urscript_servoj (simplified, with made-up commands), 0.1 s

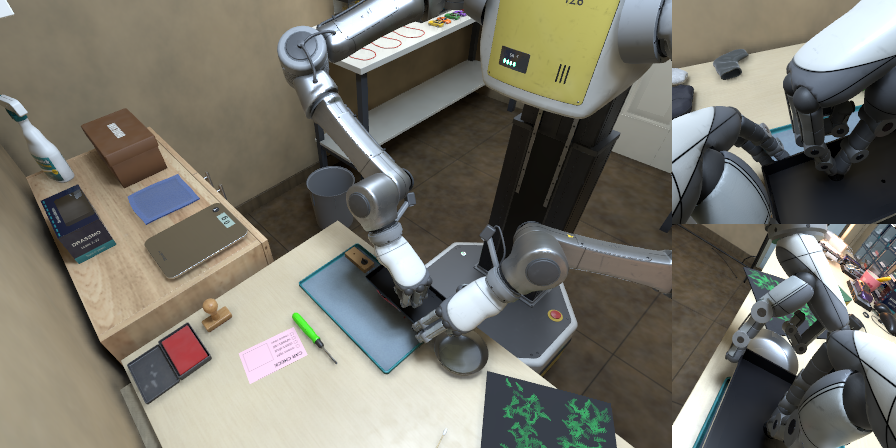R joints 73 32 -101 103 56 -26 22, 534 70 72, -3 1 -100, 17 99 0, 0, tips 18 49 133, 18 58 135, 7 47 73, -11 45 65. L joints 11 40 -45 120 16 -57 71, 521 128 60, -3 -46 -89, -100 -1 4, 82, tips 11 -2 134, 25 -101 136, 7 -101 136, -11 -47 60. Torso joints 769. Base. Camera 919 392 777, -40 -59 -70, -77 63 -8
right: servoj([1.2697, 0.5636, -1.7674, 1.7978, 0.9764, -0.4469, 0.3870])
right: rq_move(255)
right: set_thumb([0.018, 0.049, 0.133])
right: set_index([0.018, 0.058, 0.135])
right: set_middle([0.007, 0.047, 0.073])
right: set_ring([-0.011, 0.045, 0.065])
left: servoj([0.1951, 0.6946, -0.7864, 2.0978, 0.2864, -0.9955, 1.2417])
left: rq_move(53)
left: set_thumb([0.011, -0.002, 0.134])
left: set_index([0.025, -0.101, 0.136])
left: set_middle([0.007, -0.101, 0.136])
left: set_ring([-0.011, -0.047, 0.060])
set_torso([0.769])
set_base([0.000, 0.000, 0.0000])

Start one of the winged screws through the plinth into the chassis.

right: servoj([1.0540, 0.5536, -1.5818, 1.8569, 0.5847, -0.7570, 0.7795])
right: set_thumb([0.017, 0.053, 0.131])
right: set_index([0.019, 0.053, 0.133])
right: set_middle([0.007, 0.047, 0.074])
right: set_ring([-0.011, 0.045, 0.064])
left: servoj([0.1968, 0.6943, -0.7874, 2.0962, 0.2883, -0.9941, 1.2405])
left: rq_move(90)
left: set_thumb([0.010, -0.033, 0.132])
left: set_index([0.025, -0.085, 0.136])
left: set_middle([0.007, -0.085, 0.134])
left: set_ring([-0.011, -0.046, 0.060])
set_base([0.000, 0.000, 0.0001])
